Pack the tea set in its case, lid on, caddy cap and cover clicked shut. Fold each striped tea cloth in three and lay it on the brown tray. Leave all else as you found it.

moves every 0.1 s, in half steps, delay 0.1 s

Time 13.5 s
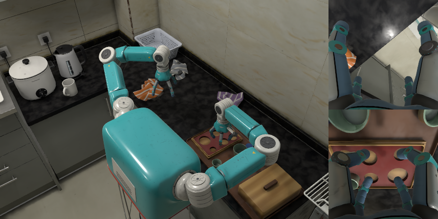C544 R552790495500600500404500528062t500463623i538500624m500537623r462500624e582735430 L483753558500600500557500418126t500573623i573500623m500427623r427500623e415714579

R479496429
R478496431
R480496437
R483496444
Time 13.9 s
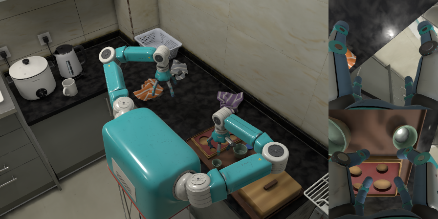C544 R547790480500600500404500528062t500463623i538500624m500537623r462500624e586735420 L483753558500600500557500418126t500573623i573500623m500427623r427500623e415714579

R485500454
R487504464
R492510479
R496516489
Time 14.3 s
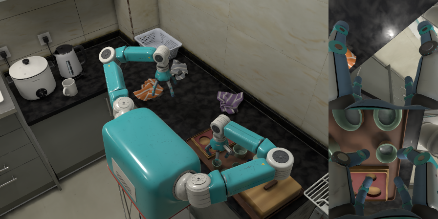C544 R544791470500600500404500528062t500463623i538500624m500537623r462500624e588735414 L483753558500600500557500418126t500573623i573500623m500427623r427500623e415714579

R497518497
R498514499
hold
R498500499
